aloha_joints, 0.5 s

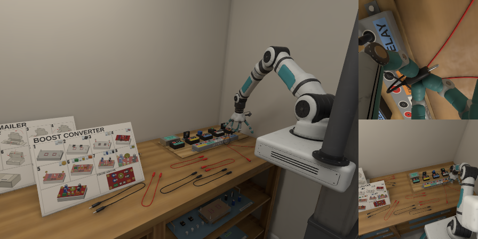R joints 28 51 85 -6 38 -132, 615 -310 102, 6 -10 -99, -32 94 -12, 11, tips 0 -13 133, 102 -33 137, 7 11 133, -8 11 133, -103 -34 137. Torso joints 814. Base. Camera -198 864 570, 76 -59 -28, -60 -80 4
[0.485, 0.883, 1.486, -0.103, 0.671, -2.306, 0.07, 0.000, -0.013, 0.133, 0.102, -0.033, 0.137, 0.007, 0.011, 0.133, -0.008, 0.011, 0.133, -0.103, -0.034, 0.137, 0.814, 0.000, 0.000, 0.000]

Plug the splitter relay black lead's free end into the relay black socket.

[0.469, 1.032, 1.381, -0.130, 0.607, -2.274, 0.00, 0.000, -0.010, 0.131, 0.102, -0.033, 0.137, 0.006, 0.009, 0.131, -0.007, 0.010, 0.132, -0.103, -0.033, 0.137, 0.814, 0.000, 0.000, 0.000]
